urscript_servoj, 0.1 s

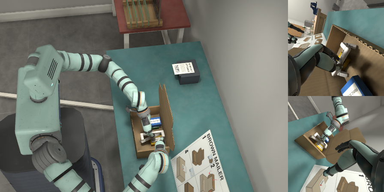R joints 44 56 -19 103 114 -83 -25, 521 -203 188, 29 11 -95, 13 98 15, 74, tips 12 -4 105, 18 83 106, 3 83 105. L joints 60 31 -57 94 74 -62 -14, 510 -29 58, 38 0 -92, 0 100 0, 11, tips 13 -26 105, 17 -49 106, 3 -49 105. Torso joints 243. Base. Camera 292 -852 1563, 12 57 -81, 99 -17 3
servoj([0.7743, 0.9756, -0.3369, 1.7897, 1.9968, -1.4495, -0.4448]) # right
rq_move(20) # right
set_thumb([0.012, -0.004, 0.105]) # right
set_index([0.018, 0.083, 0.106]) # right
set_middle([0.003, 0.083, 0.105]) # right
servoj([1.0474, 0.5352, -1.0019, 1.6403, 1.2893, -1.0768, -0.2378]) # left
rq_move(221) # left
set_thumb([0.013, -0.026, 0.105]) # left
set_index([0.017, -0.049, 0.106]) # left
set_middle([0.003, -0.049, 0.105]) # left
set_torso([0.243])
set_base([0.000, 0.000, 0.0000])

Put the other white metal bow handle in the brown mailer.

servoj([1.0135, 0.8617, -0.4211, 1.4908, 2.3073, -1.7081, -0.6568]) # right
rq_move(19) # right
servoj([1.0864, 0.5704, -0.9848, 1.6872, 1.3513, -1.1205, -0.2082]) # left
rq_move(197) # left
set_thumb([0.013, -0.022, 0.105]) # left
set_index([0.017, -0.055, 0.106]) # left
set_middle([0.003, -0.054, 0.105]) # left
set_base([0.000, 0.000, -0.0003])
